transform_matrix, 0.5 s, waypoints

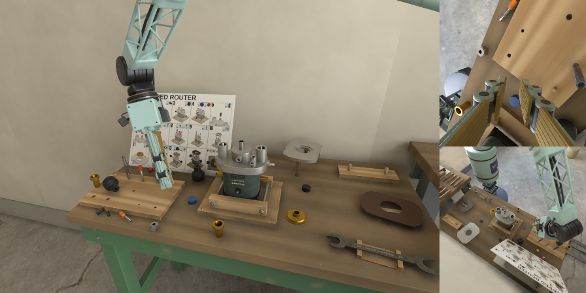R 801 -406 845, -29 28 -92, 35 -86 -37, 26. Base. Camera 429 156 1276, 29 -85 -45, -95 -29 -6
matrix: 0.891 0.347 -0.292 0.801 0.426 -0.861 0.276 -0.406 -0.156 -0.371 -0.916 0.845; gripper: 0.026
base: 0.000 0.000 0.000

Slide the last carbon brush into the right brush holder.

matrix: 0.707 0.674 0.214 0.912 0.565 -0.720 0.404 -0.326 0.426 -0.164 -0.890 0.845
